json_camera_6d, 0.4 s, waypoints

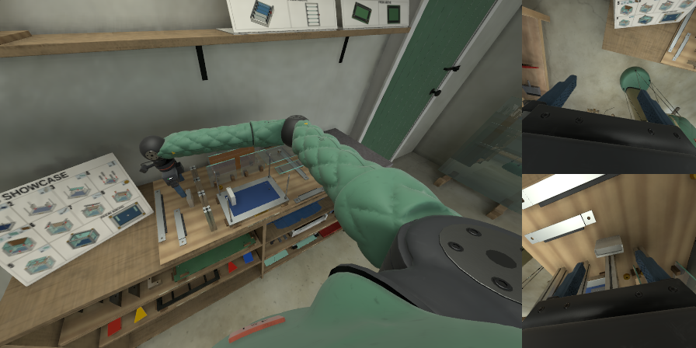R -340 53 750, 13 68 72, -39 -63 67, 90. L -728 48 94, -1 73 69, 89 -31 33, 110. Base. Head -27 43. Camera 1539, 1 -72 -69
{"right": {"position": [-0.340, 0.053, 0.750], "rotation": [-0.913, 0.365, -0.181, -0.386, -0.635, 0.669], "gripper": 0.090}, "left": {"position": [-0.728, 0.048, 0.094], "rotation": [-0.453, -0.616, 0.645, 0.892, -0.308, 0.332], "gripper": 0.110}, "base": [0.000, 0.000, 0.000], "head": [-0.469, 0.756]}

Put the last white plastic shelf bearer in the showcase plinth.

{"right": {"position": [-0.332, 0.099, 0.798], "rotation": [-0.916, 0.358, -0.181, -0.382, -0.640, 0.667], "gripper": 0.090}, "left": {"position": [-0.727, 0.047, 0.094], "rotation": [-0.453, -0.616, 0.645, 0.892, -0.307, 0.332], "gripper": 0.110}, "base": [0.000, 0.000, 0.001], "head": [-0.467, 0.755]}
